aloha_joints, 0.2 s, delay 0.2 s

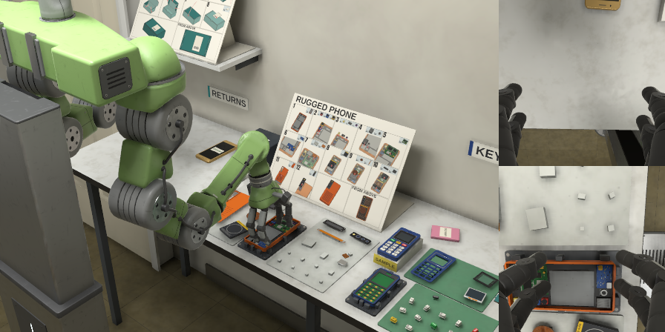R joints -10 -22 51 77 122 129 -40, 450 -181 57, 7 -18 -98, -100 -2 -7, 75, tips 18 -46 146, 18 45 147, -18 45 146, -18 -45 147. L joints 19 1 76 29 130 134 -159, 532 357 164, 0 0 -100, 0 -100 0, 126, tips 18 74 147, 18 -74 147, -18 -74 147, -18 74 147. Torso joints 778. Base. Camera -617 -1088 1077, 63 59 -50, 66 -75 -3
[0.339, 0.009, 1.325, 0.512, 2.273, 2.340, -2.778, 1.00, 0.018, 0.074, 0.147, 0.018, -0.074, 0.147, -0.018, -0.074, 0.147, -0.018, 0.074, 0.147, -0.175, -0.379, 0.890, 1.336, 2.130, 2.257, -0.702, 0.59, 0.018, -0.046, 0.146, 0.018, 0.045, 0.147, -0.018, 0.045, 0.146, -0.018, -0.045, 0.147, 0.778, 0.000, 0.000, 0.000]

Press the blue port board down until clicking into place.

[0.339, 0.010, 1.324, 0.512, 2.274, 2.339, -2.777, 1.00, 0.018, 0.074, 0.147, 0.018, -0.074, 0.147, -0.018, -0.074, 0.147, -0.018, 0.074, 0.147, -0.231, -0.398, 0.822, 1.418, 2.140, 2.096, -0.571, 0.59, 0.018, -0.045, 0.146, 0.018, 0.045, 0.147, -0.018, 0.045, 0.146, -0.018, -0.045, 0.146, 0.778, 0.000, 0.000, 0.000]
